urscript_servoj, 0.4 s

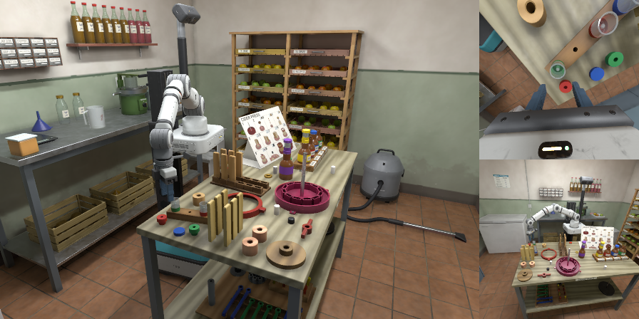R joints 71 61 56 0 63 54, 287 -674 105, 0 1 -100, 81 -58 -1, 52. Torso joints 518. Base. Camera 898 -1568 647, -31 88 -35, 94 34 0
servoj([1.2476, 1.0695, 0.9856, 0.0056, 1.0981, 0.9407])
rq_move(134)
set_torso([0.518])
set_base([0.000, 0.000, 0.0000])

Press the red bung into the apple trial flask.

servoj([1.2748, 1.2270, 0.7615, 0.0080, 1.1540, 0.9298])
set_base([0.000, 0.000, 0.0002])
